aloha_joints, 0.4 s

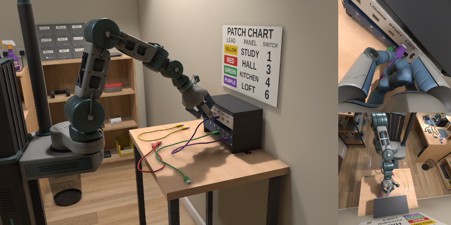R joints 62 -81 11 116 8 17 98, 613 -24 976, 60 7 -80, 12 -99 0, 2, tips 0 -10 157, -15 0 130, 0 11 158, 23 0 97. Torso joints 565. Base. Camera 234 -1149 1372, 18 94 -30, 98 -20 -4
[1.075, -1.422, 0.201, 2.016, 0.145, 0.290, 1.710, 0.01, 0.000, -0.010, 0.157, -0.015, 0.000, 0.130, 0.000, 0.011, 0.158, 0.023, 0.000, 0.097, 0.565, 0.000, 0.000, 0.000]

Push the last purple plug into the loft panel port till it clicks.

[1.048, -1.381, 0.249, 1.961, 0.136, 0.284, 1.700, 0.00, 0.000, 0.004, 0.151, -0.018, 0.000, 0.127, 0.000, -0.004, 0.149, 0.024, 0.000, 0.098, 0.565, 0.000, 0.000, 0.000]
